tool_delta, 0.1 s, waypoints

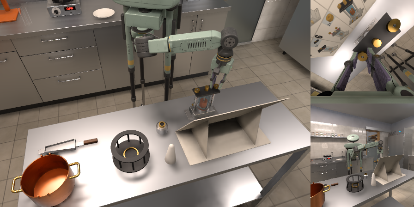R 298 696 803, 0 100 -1, -85 0 52, 24. Base. Camera 886, 0 72 70, 100 0 0

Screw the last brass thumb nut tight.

R501502499500500521510 B500501500
